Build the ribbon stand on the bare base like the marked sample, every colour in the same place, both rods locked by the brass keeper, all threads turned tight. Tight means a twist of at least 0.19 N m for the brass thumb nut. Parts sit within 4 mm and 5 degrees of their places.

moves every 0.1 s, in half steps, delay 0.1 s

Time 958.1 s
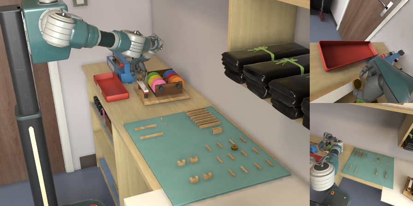C525 R470689726500600500418500557024t516517625i515570626m506544574r490540566l478540559e469618640

R479500494t501504500
R479500501t500505500
R481498506t497505499
R483498512t496505499
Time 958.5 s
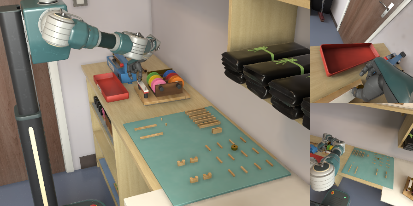C525 R466690724500600500418500557023t519519625i515570626m506544574r490540566l478540559e471619637

R483498516t495506499
R489498521t494507499
R499498524t493507499
R508498524t491505499
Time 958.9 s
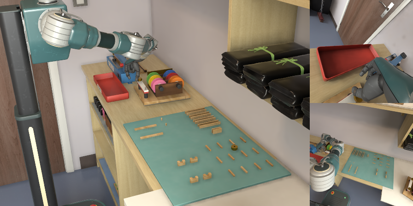C525 R463690727500600499418500558019t521522625i515570626m506544574r490540566l478540559e469620640

R516500517t492501499
R519500507t495498500
R516498499t499497500
R517498493t501495501
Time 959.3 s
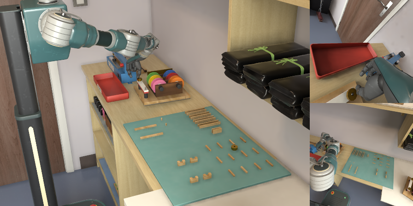C525 R466690731500600499418500557013t512528623i515570626m506544574r490540566l478540559e463618646

R516498490t503496501
R513500484t503495501
R510500480t504494501
R506500476t505493501
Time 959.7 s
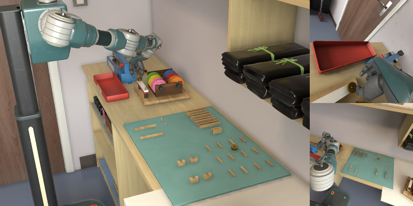C525 R469690730500600500418500557014t511527623i515570626m506544574r490540566l478540559e464618647

R497498474t507493502
R494498477t508496501
Rt508500501
R493500496t506502500
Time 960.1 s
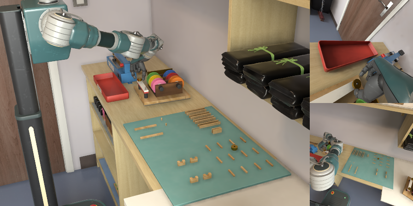C525 R471690726500600500418501557024t514518625i515570626m506544574r490540566l478540559e469619641

Rt503503500
Rt501504499
Rt500505499
Rt499506499
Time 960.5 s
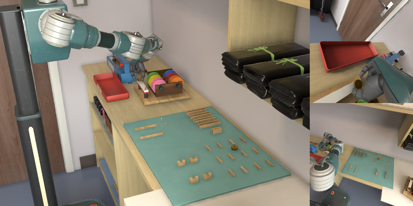C525 R470690725500600500418500557023t519519625i515570626m506544574r490540566l478540559e469619640

R489498495t499507499
R483498489t498507499e514498482
R478498491t499508499
R477498497t500509499
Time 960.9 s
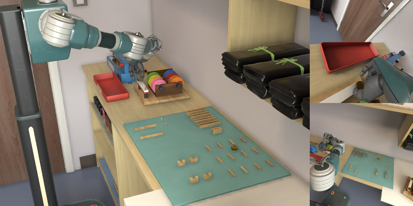C525 R469690724500600500418500557023t516519625i515570626m506544574r490540566l478540559e471619638

R475500505t500509499
R477498511t499510499
R480498517502500501500
R487498520t496508498
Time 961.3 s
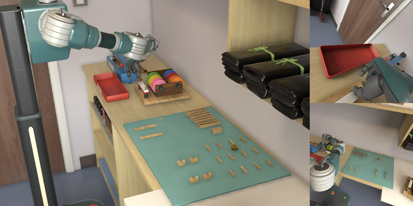C525 R465690725500600500418500558018t518524625i515570626m506544574r490540566l478540559e471620637

R495500522
R503500521t496501499
R507500517t500495501
R514498512t501493502
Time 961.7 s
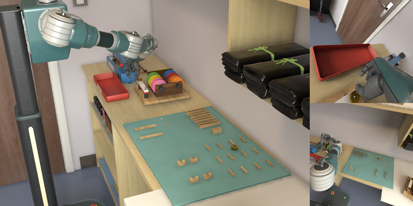C525 R464690730499600500418500557012t514530623i515570626m506544574r490540566l478540559e467619643

R516498504t501494501
R520498497t500494501
R522500488t500493501
R520500483t500491501
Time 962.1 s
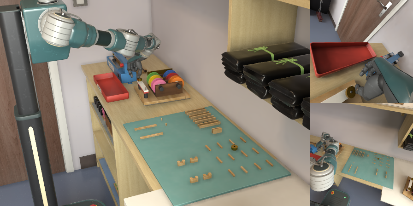C525 R467689731499600500418499557013t515529623i515570626m506544574r490540566l478540559e463618647

R515500479t501489502
R511500474t503488502
R503500472t505488502
R496500473t508492501
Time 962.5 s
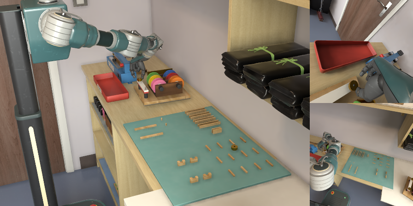C525 R470690728500600500418500557021t510521624i515570626m506544574r490540566l478540559e466618644

R493500483
Rt502503500
Rt499506500
Rt498506499
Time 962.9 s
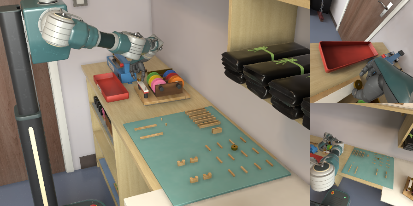C525 R470690725500600500418500558024t517517625i515570626m506544574r490540566l478540559e469619640

Rt498506499
Rt498507499
R495498497t498507499
R491498495498500499500t498507499
